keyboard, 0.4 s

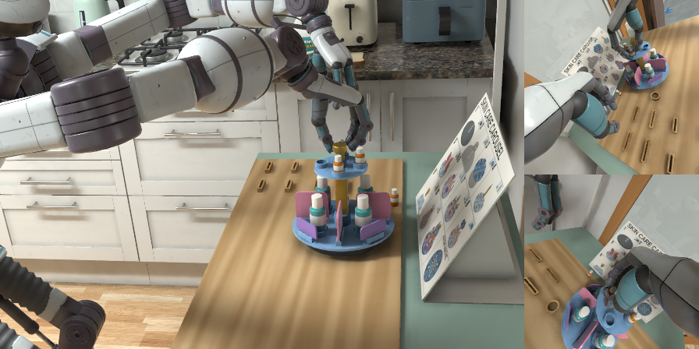R 117 607 1426, 3 100 1, 98 -3 17, 24, tips 21 35 154, 34 79 154, 9 80 154. L 126 600 1684, 0 100 0, -56 0 83, 24, tips 22 -36 153, 34 -81 155, 9 -80 154. Base. Camera 821, -4 42 90, 100 8 0

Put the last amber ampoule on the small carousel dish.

R> a9 r45 s31 j1 x1 L> d26 r3 s40 k1 e12
